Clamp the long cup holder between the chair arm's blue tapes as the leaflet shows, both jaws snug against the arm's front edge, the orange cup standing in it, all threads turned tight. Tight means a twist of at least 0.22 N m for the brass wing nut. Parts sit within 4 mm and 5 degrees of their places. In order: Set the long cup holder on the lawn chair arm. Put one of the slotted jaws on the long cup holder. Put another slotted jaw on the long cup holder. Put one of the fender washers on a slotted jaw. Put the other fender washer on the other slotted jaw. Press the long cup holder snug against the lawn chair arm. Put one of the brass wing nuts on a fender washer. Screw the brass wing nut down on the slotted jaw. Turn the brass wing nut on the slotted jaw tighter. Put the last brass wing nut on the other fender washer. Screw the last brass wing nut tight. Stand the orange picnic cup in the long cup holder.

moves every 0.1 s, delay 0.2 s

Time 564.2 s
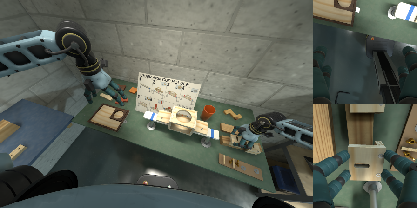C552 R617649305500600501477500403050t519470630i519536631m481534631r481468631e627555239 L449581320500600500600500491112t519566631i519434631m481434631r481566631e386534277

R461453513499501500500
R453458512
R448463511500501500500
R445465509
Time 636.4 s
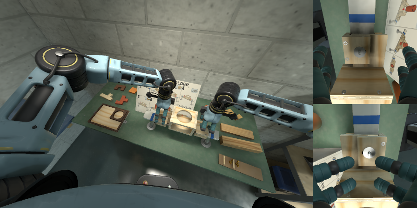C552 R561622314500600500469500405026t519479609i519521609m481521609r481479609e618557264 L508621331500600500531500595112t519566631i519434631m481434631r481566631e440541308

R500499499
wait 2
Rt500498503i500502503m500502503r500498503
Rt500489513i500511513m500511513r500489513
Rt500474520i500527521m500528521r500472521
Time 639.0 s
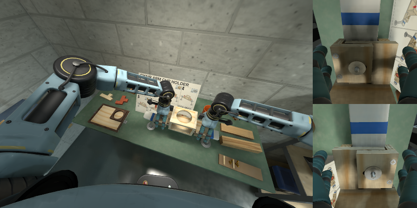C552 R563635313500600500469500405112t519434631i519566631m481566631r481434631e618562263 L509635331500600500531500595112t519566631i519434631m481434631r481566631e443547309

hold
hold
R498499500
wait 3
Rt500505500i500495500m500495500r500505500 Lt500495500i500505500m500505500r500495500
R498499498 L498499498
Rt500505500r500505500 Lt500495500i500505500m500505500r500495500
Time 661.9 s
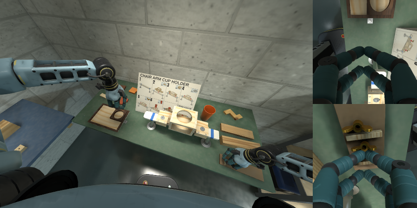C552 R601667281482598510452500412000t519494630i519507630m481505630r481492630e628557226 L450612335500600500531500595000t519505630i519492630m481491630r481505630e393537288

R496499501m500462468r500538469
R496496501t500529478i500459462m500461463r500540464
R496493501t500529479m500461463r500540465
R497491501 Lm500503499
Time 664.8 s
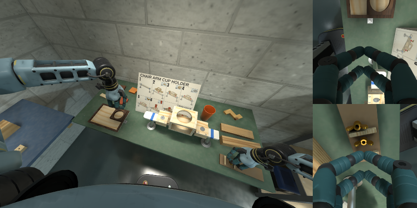C552 R604658280484598511443499418002t519489629i519507628m481507629r481491629e627553220 L450612335500600500531500595000t519505630i519492630m481491631r481505630e393537288

R501499498496538497500i500505501m500505501r500495501
R501499498496539497500t500500501i500501501r500499501
R501500498495539498500i500499500
R501499498495539499500t500501500m500499500r500501500
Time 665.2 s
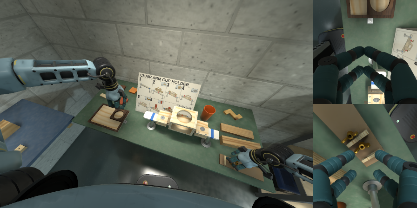C552 R605658279493599512413500451030t519477631i519523631m481523631r481477631e627553219 L450612335500600500531500595000t519505630i519492630m481491631r481505630e393537288

R501499499495539499500t500501500
R501499499495539500500i500499500
R502500498495539500500t500501500r500501500
R503500497495539501500t500501500i500499500m500499500
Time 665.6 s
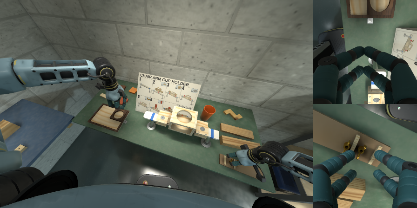C552 R606658279500600507400500498029t519478631i519522631m481522631r481478631e627554220 L450612335500600500531500595000t519505630i519492630m481491631r481505630e393537288

R503502497495533501500
R504505497497523501500
R503506497498512501500
Lm500504498
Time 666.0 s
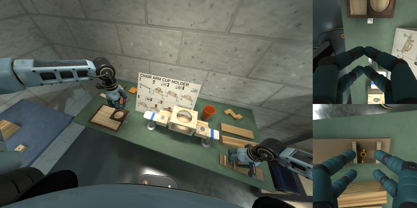C552 R607659278501600501409500541027t519479631i519522631m481522631r481478631e627554223 L450612335500600500531500595000t519505630i519492630m481491631r481505630e393537288

hold
hold
R499504500t500505500i500495500m500495500r500505500
R498508500
R498511500t500505500m500495500r500505500
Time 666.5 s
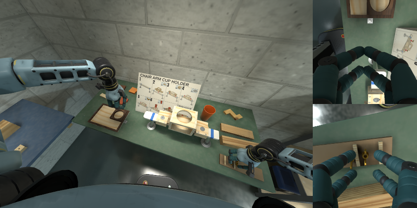C552 R608660278500600500412500547027t519479631i519522631m481521631r481479631e627555224 L450612335500600500531500595000t519505630i519492630m481492630r481505630e393537288

R498512499500501500500t500505500i500495500m500495500r500505500
R499512500t500505500i500495500m500495500r500505500
R499511500t500505500m500495500r500505500 Lm500503499
Rt500505500i500495500m500495500r500505500
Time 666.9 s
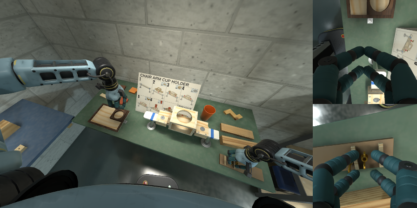C552 R607664278500600499412500547016t519484631i519517631m481516631r481484631e628556226 L450612335500600500531500595000t519505630i519492630m481492630r481505630e393536287

Rt500505500i500495500m500495500r500505500
Rt500505500i500495500m500495500r500505500
R500500499t500505500i500495500m500495500r500505500
R500500499t500501500i500499500m500495500r500505500
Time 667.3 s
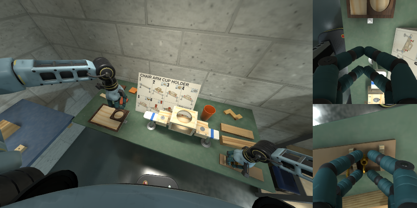C552 R607667278500600500412500548004t519491631i519511631m481511631r481489631e628557228 L450612335500600500531500595000t519505630i519492630m481491630r481505630e393536288

Rt500503498i500495498m500495498r500505498
Rt500508496i500487494m500488494r500512494
Rt500513493i500481490m500482489r500519489
Ri500481490m500482489r500519489
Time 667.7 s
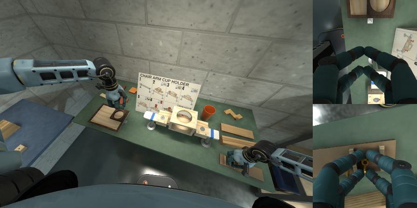C552 R607667278500600500412500548001t519493631i519509631m481508632r481492632e628557228 L450612335500600500531500595000t519505630i519492630m481491630r481505630e393537288

R500498499m500482490
R499491499
R499484499
R499479499
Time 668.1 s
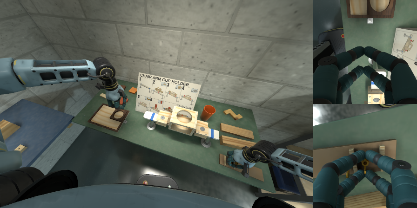C552 R607667278500600500412500548000t519494630i519508631m481507631r481493631e627557228 L450612335500600500531500595000t519505630i519492630m481491630r481505630e393536287

R500478499
R499477499
R499479500
R499485499
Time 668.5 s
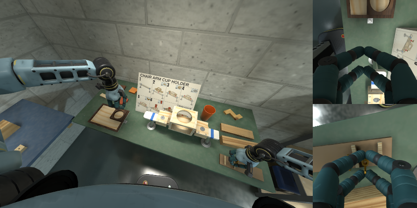C552 R607661278500600500412500548000t519494630i519508631m481507631r481493631e627555224 L450612335500600500531500595000t519505630i519492630m481491630r481505630e393537288

hold
R500498499
hold
hold
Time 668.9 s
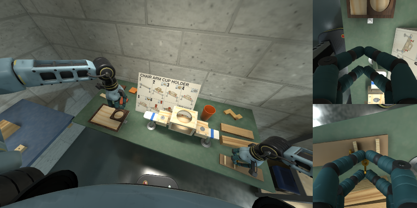C552 R607655278500600500412500548000t519494630i519508631m481507631r481493631e627553221 L450612335500600500531500595000t519505630i519492630m481491630r481505630e393537288

R498485500500498500500
R495470501500495500500e498495485
R489455505501491500500e498494482
R481449508500488500500e498496487
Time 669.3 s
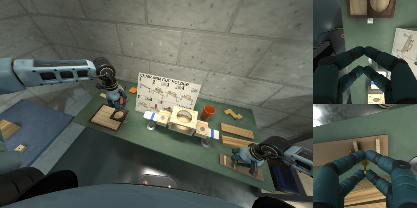C552 R607654278500600499412500547000t519494630i519508631m481507631r481493631e627553220 L450612335500600500531500595000t519505630i519492630m481491630r481505630e393536287

R473447513500484500500e500499498
R466451516500482500500
R461456520500480500500
R457461522500479500500
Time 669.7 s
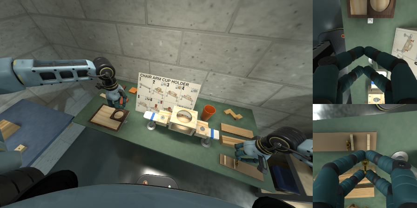C552 R602637281500600500406500535000t519494630i519508631m481507631r481493631e626551215 L450612335500600500531500595000t519505630i519492630m481491630r481505630e393537288

R454465523500477500500
R452469524500476500500
R451473524500476500500t500510495
R451476524500476501500
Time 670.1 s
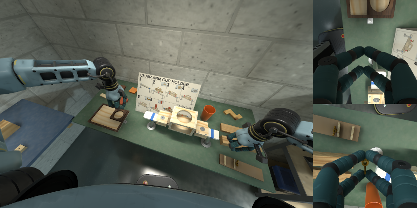C552 R587622289500600500401500511000t519494630i519508631m481507631r481493631e628553225 L450612335500600500531500595000t519505630i519492630m481491630r481505630e393537288

R452478523500476501500e489500559
R453479523500476501500e485495558
R454479522500476500500e481494556
R454479522500476500500
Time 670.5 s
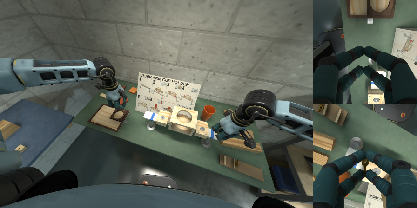C552 R570613297500600500402500481000t519494630i519508631m481507631r481493631e626554245 L450612335500600500531500595000t519505630i519492630m481491630r481505630e393536287

R454479522500476501500
R453479523501477501500
R453479523501477501500
R452480523501476501500
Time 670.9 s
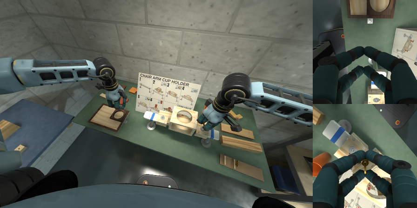C552 R553606306500600499412500452000t519494630i519508631m481507631r481493631e618552265 L450612335500600500531500595000t519505630i519492630m481491630r481505630e393536287

R451483524500476501500
R449486526501477501500
R447494527501477501500
R447504526501478501500
